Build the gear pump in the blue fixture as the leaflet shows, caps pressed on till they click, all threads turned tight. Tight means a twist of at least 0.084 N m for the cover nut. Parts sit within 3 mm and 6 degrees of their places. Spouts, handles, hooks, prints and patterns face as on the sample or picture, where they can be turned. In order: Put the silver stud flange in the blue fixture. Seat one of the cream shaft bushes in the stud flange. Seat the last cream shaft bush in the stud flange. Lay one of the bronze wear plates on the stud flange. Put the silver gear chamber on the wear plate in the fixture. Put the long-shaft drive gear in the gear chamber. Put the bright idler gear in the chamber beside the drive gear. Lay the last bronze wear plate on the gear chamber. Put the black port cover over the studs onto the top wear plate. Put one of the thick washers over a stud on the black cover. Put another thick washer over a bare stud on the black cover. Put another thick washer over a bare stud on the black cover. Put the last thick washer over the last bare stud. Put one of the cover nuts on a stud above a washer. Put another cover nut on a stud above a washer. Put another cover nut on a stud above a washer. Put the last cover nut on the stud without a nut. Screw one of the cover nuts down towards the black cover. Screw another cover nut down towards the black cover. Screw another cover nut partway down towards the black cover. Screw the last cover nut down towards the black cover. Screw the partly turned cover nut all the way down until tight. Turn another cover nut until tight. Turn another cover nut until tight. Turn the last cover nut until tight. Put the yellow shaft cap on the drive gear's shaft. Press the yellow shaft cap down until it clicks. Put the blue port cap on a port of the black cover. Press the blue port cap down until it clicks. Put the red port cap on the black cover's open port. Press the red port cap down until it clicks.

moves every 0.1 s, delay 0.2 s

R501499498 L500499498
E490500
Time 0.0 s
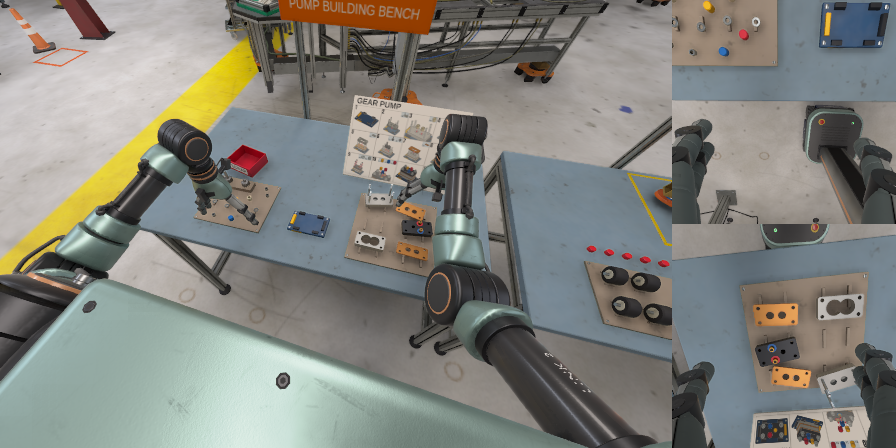C557 R561636358500600500405500530126t500425646i512574647m488574647e550598282 L426635350500600500595500470126t500575645i512426647m488426647e386597284 E517556

E467500
E442500
E430500
E441500
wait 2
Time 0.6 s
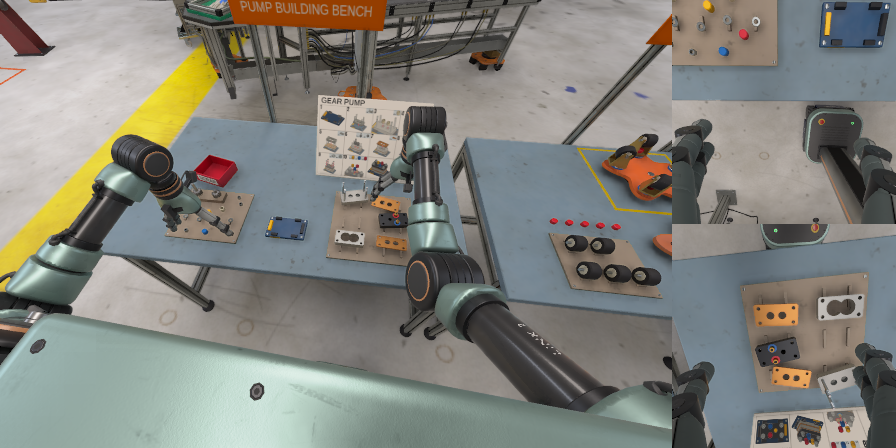C557 R533636368500600500400500509126t500425646i512574647m488574647e539598292 L402635332500600500600500491126t500575645i512426647m488426647e378596259 E505556

hold
L501498499
hold
hold
hold
B501502503
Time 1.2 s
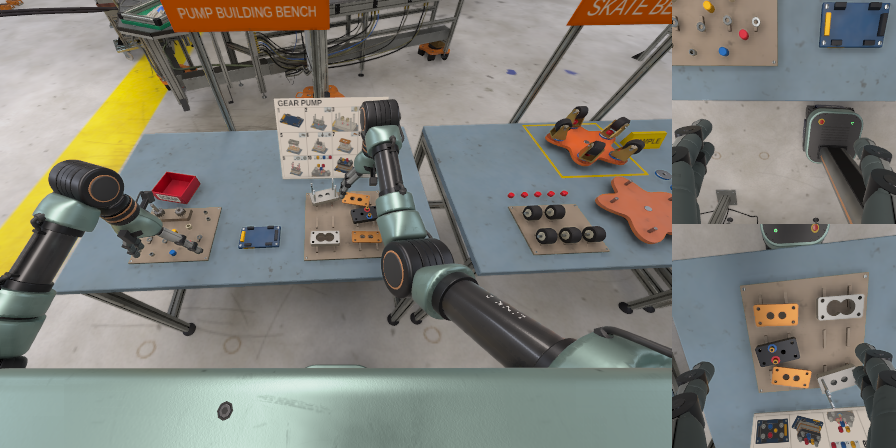C557 R521636371500600500400500500126t500425646i512574647m488574647e533598295 L394635323500600500600500500126t500575645i512426647m488426647e376597248 E500556

B504506512
R500499499 B508513525
B511521538
B514528549
B517533559
B520537568
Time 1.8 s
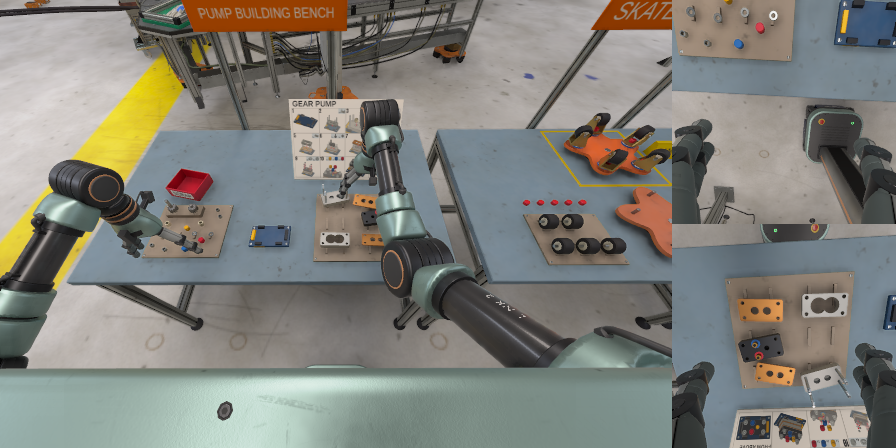C557 R520636371500600500400500500126t500425646i512574647m488574647e528598297 L393635324500600500600500500126t500575645i512426647m488426647e372597247 E500556

B521541574
B522544579
B522545581
B523546584
B522545581
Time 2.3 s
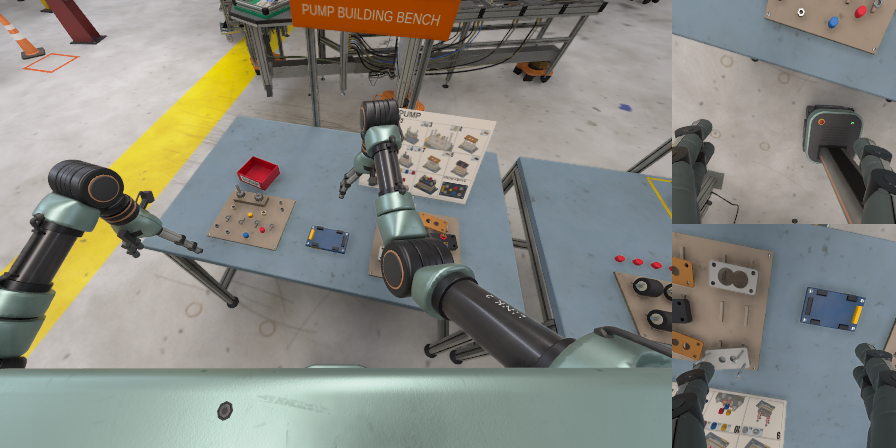C557 R521636371500600500400500500126t500425646i512574647m488574647e532598294 L394635323500600500600500500126t500575645i512426647m488426647e375596248 E500556

B521543577
B519539571
B518534564
B516530556
B513524545
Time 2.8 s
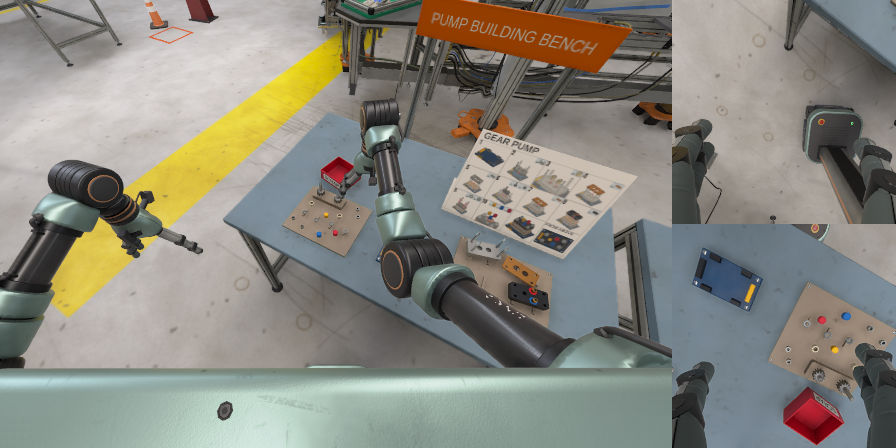C557 R521636370501600500400501500126t500425646i512574647m488574647e531598296 L395636323501600500600499500126t500575645i512426647m488426647e375596246 E500556

B509518533
B506510519
hold
hold
hold
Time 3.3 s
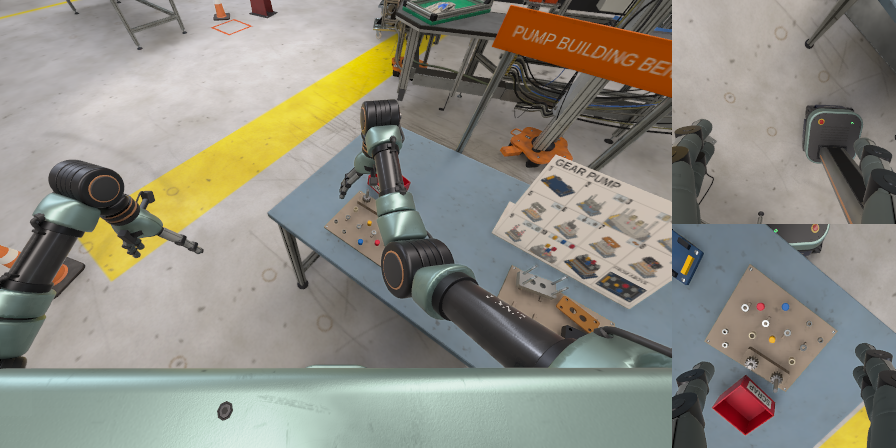C557 R522636371501600500400501500126t500425646i512574647m488574647e535598295 L395636323501600500600499500126t500575645i512426647m488426647e378596248 E500556

hold
hold
hold
hold
hold
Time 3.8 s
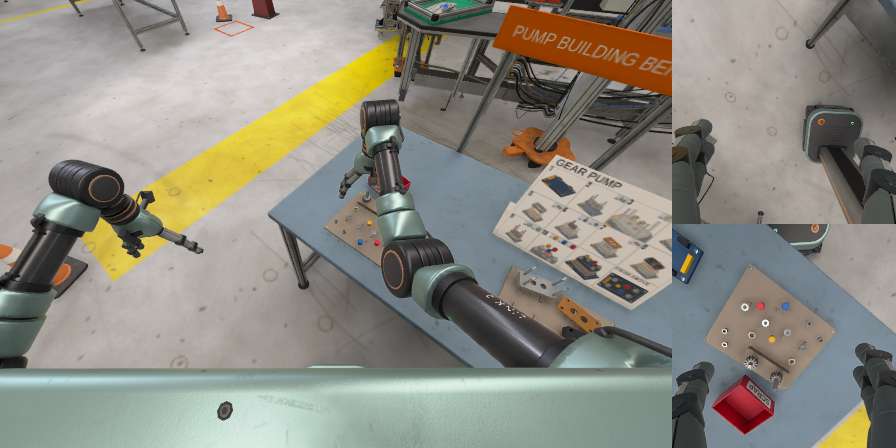C557 R521636371500600500400500500126t500425646i512574647m488574647e533598295 L394635324500600500600500500126t500575645i512426647m488426647e376597248 E500556

L503498498
hold
Rt500501500i500499500m500499500
R504498501t500510500i500490500m500490500
R509497505t500512500i500488500m500488500
